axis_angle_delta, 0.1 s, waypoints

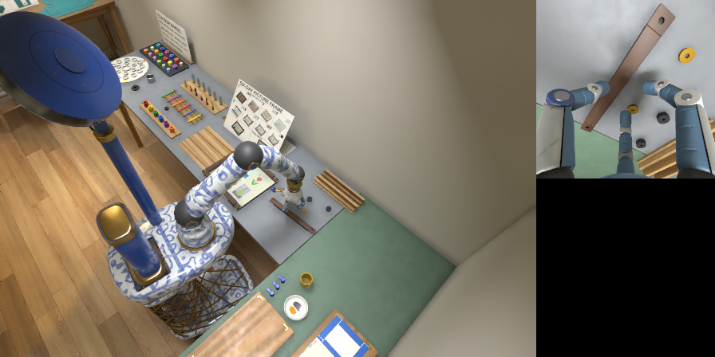R 502 -67 882, -1 1 -100, 96 29 -1, 49, tips 0 -33 146, 28 17 146, -28 16 146. Base. Camera -32 -663 2186, 33 49 -81, 83 -56 0

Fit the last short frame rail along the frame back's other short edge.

position: 0.6 -1.7 -0.2; rotation: -0.08 -0.15 -0.99 3.3; gripper: 4.9; thumb: 0.0 0.0 0.0; index: 0.0 0.0 0.0; middle: 0.0 0.0 0.0
base: 0.1 0.0 0.0
